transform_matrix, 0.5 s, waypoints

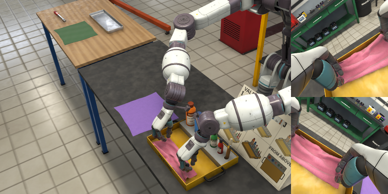R 862 14 59, -15 2 -99, 99 -8 -15, 6, tips 22 44 153, 29 70 155, 6 70 155. L 879 229 63, -15 1 -99, -99 8 15, 4, tips 22 -45 153, 30 -69 154, 6 -70 154. Base. Camera 1509 1013 1288, -38 -68 -63, -83 55 -9
right matrix: 0.079 0.986 -0.146 0.862 0.997 -0.077 0.022 0.014 0.010 -0.147 -0.989 0.059; gripper: 0.006; thumb: 0.022 0.044 0.153; index: 0.029 0.070 0.155; middle: 0.006 0.070 0.155
left matrix: -0.080 -0.985 -0.150 0.879 -0.997 0.079 0.007 0.229 0.005 0.150 -0.989 0.063; gripper: 0.004; thumb: 0.022 -0.045 0.153; index: 0.030 -0.069 0.154; middle: 0.006 -0.070 0.154
base: 0.000 0.000 0.000

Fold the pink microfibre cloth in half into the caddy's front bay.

right matrix: 0.071 0.976 -0.204 0.862 0.997 -0.067 0.025 0.014 0.010 -0.205 -0.979 0.026; gripper: 0.003; thumb: 0.021 0.046 0.153; index: 0.029 0.071 0.155; middle: 0.006 0.071 0.155
left matrix: -0.080 -0.974 -0.210 0.880 -0.997 0.079 0.012 0.228 0.005 0.210 -0.978 0.029; index: 0.030 -0.070 0.155; middle: 0.006 -0.070 0.155
